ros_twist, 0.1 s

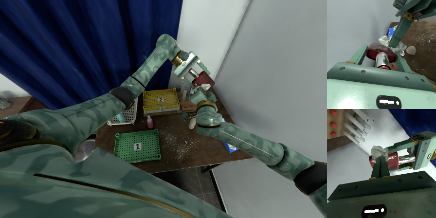R 543 23 287, 94 27 -20, -9 78 61, 2. L 580 41 314, -1 -83 -56, -51 48 -71, 76. Base. Head 24 53. Camera 127 29 637, 56 24 -79, 40 -92 0

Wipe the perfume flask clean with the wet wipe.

right_twist: {linear: {x: -0.016, y: 0.110, z: 0.077}, angular: {x: 0.00, y: 0.00, z: 0.00}}
right_gripper: {position: 0.002}
left_twist: {linear: {x: 0.003, y: -0.002, z: 0.003}, angular: {x: -0.03, y: 0.08, z: 0.01}}
left_gripper: {position: 0.066}
cmd_vel: {linear: {x: 0.000, y: 0.000}, angular: {z: 0.00}}
head: {pan: 0.00, tilt: 0.00}
